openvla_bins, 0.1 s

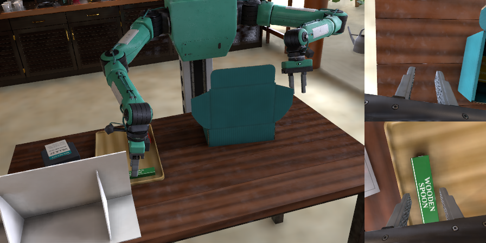R -167 161 1212, -13 89 44, -19 -45 87, 50. L 468 -125 1416, 9 98 15, -99 10 -4, 35. Base. Camera 749, -7 -88 -48

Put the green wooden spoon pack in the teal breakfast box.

128 129 129 128 128 128 115 128 128 128 128 128 128 81 128 128 128
